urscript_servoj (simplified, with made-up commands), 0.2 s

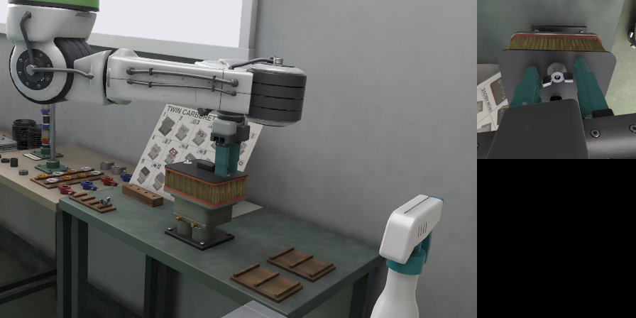R joints 61 89 -91 131 89 -90 147, 752 -34 995, 0 1 -100, -98 -22 0, 40. Torso joints 429. Base. Camera -104 -782 1306, 75 62 -24, 65 -75 8
servoj([1.0682, 1.5497, -1.5924, 2.2798, 1.5450, -1.5635, 2.5595])
rq_move(148)
set_torso([0.429])
set_base([0.000, 0.000, 0.0000])

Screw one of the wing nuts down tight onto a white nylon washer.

servoj([1.0636, 1.5518, -1.5934, 2.2838, 1.5403, -1.5681, 2.4024])
set_base([0.000, 0.000, 0.0004])
